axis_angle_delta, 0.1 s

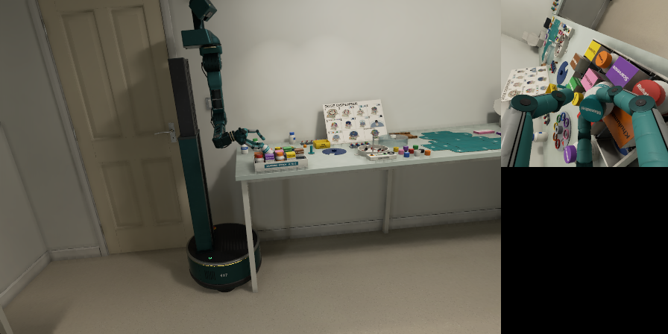R 313 -218 997, 91 -3 -41, -41 2 -91, 35, tips 0 -25 152, 23 13 153, -23 13 153. Base. Camera 169 -1840 1396, 4 95 -31, 99 -7 -9

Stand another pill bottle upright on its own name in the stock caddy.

position: 0.4 0.3 0.6; rotation: 0.00 0.86 0.50 7.0; gripper: 2.0; thumb: 0.0 0.0 0.0; index: -0.7 -0.4 -0.2; middle: 0.7 -0.4 -0.2
base: 0.0 0.0 0.0
